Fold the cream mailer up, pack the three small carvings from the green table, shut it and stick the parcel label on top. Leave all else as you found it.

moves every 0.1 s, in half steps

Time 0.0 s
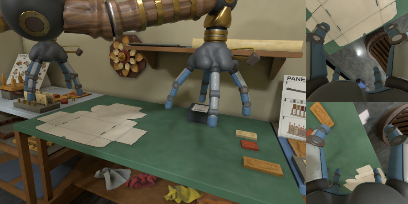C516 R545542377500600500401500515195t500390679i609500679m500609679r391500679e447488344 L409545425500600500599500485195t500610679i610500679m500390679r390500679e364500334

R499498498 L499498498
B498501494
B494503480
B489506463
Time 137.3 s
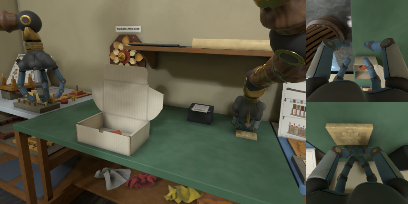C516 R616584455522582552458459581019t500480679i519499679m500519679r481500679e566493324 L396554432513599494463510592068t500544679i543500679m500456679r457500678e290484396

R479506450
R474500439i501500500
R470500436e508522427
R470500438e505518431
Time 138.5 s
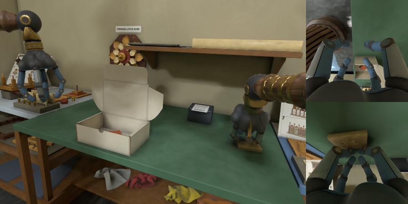C516 R603585426523582553458459581019t500481679i519500678m500519679r481500679e567504289 L396553432513599494463510592068t500544679i543500679m500456679r457500678e290484396

R498496499t500496501i504500501m500503500r497500500
R500478500t500489500i511500501m500509500r491500500
R501460502499500502500t500482500i516500500m500514500r486500500
R500458494490504507500t500484500i517500500m500517500r483500500
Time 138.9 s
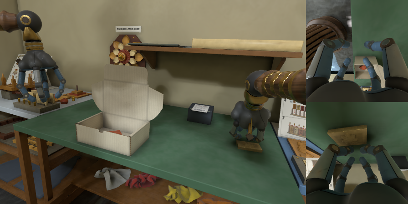C516 R604581427522582553459459581037t500470679i528500679m500527679r473500679e568502289 L396553432513599494463510592068t500544679i543500679m500456679r457500678e290484396

R494468486480508511500t500485500i517500500m500518500r482500500
R488482478473512515500t500486500i517500500m500518500r482500500
R486494475472512517500t500484500i517500500m500519500r482500500
R487498471470512517500t500487500i515500500m500515500r485500500
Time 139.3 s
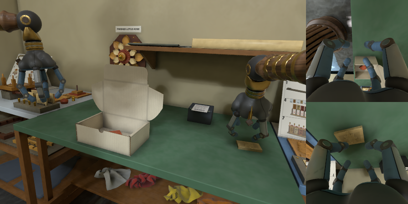C516 R602577422517592536469470590079t500450679i549500679m500549679r451500679e572496295 L396554432513599494463510592068t500544679i543500679m500456679r457500678e290484396

R487500471470512517500t500492500i509500500e515466550
R487500471470512519500
R487500471470512519500
R485500471470512517500
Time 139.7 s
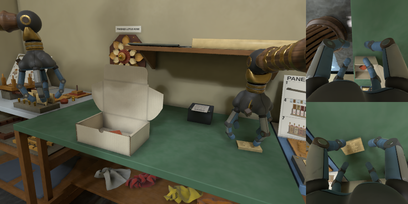C516 R599578415507599514480488597096t500442679i558500679m500558679r442500679e574490304 L396553432513599494463510592068t500544679i543500679m500456679r457500678e290484396

R487500473473512515500
R492498483483506510500
R496498493493502504500
R499498498
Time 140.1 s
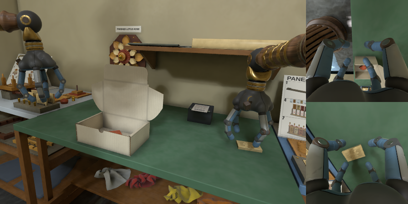C516 R597578411500600501486499599096t500442679i558500679m500558679r442500679e574488310 L396554432513599494463510592068t500544679i543500679m500456679r457500678e290484396

hold
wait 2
R501498498
R501498496
hold
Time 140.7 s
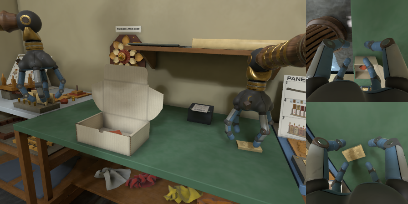C516 R597578411500600500486500599096t500442679i558500679m500558679r442500679e574488311 L396553432513599494463510592068t500544679i543500679m500456679r457500678e290484396

hold
hold
R506502502500514500500t500496500i504500500m500504500r496500500
R513508504500526500500
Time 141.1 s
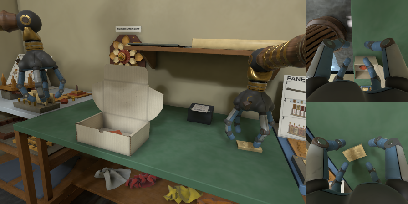C516 R598578411500600500490500600098t500441679i559500679m500559679r441500679e574488311 L396553432513599494463510592068t500544679i543500679m500456679r457500678e290484396

R515510504500530500500
R515510504500532500500e493500519
R517510505501532498500
R517510505501530498500
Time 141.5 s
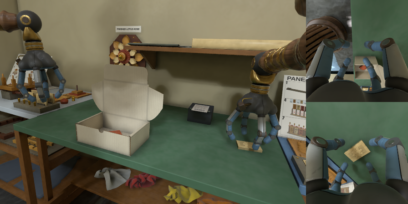C516 R602582413500600500517500599104t500438679i562500679m500562679r438500679e572489314 L396553432513599494463510592068t500544679i543500679m500456679r457500678e290484396

R510520503502522501500
R504528499502512501500
R502532499501504498500
R500528500
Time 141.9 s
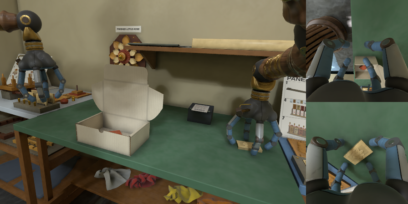C516 R603588413500600500525500597104t500438679i562500679m500562678r438500678e570491317 L396553432513599494463510592068t500544679i543500679m500456679r457500678e290484396

R496516499
R497510497
hold
Rr500500501
Rt500503500i498500501m500498501r502500501
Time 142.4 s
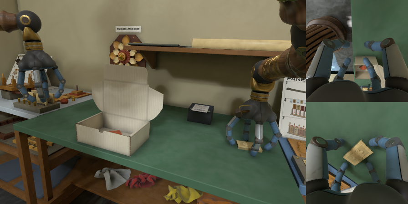C516 R603588413500600500525499597104t500438679i562500678m500561678r438500678e569492318 L396554432513599494463510592068t500544679i543500679m500456679r457500678e290484396

Rt500509500i492500501m500492501r508500501
Rt500512500i488500500m500488500r512500500
Rt500512500m500487500
Rt500512500i487500500m500487500r512500500
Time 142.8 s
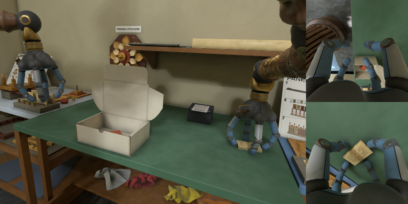C516 R603588413500600500525499597081t500450679i553500679m500550679r447500679e569492318 L396554432513599494463510592068t500544679i543500679m500456679r457500678e290484396

Rt500512500i488500500m500488500r512500500
Rt500513500i500501500m500487500r499500500
Rt500513500i501501500m500487500
Rt500513500m500487500
